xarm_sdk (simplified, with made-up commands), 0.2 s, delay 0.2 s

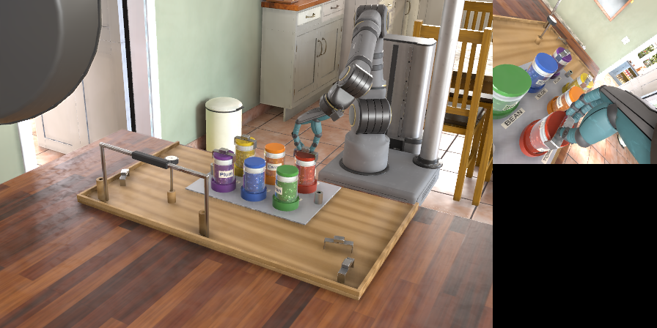R 344 -67 136, 0 -1 -100, 1 -100 1, 18, tips 13 24 104, 20 55 105, 5 55 105. Base. Camera 1581 474 705, -78 -46 -42, -51 86 2
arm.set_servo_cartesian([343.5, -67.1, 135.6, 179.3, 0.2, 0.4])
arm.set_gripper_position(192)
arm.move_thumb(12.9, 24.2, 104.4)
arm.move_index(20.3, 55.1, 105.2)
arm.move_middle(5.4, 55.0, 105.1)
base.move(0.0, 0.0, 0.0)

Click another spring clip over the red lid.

arm.set_servo_cartesian([342.7, -67.1, 117.5, 179.4, 0.1, 0.4])
arm.set_gripper_position(33)
arm.move_thumb(13.9, 40.1, 99.7)
arm.move_index(19.2, 47.4, 103.1)
arm.move_middle(4.5, 47.2, 102.0)
base.move(0.0, 0.1, 0.0)
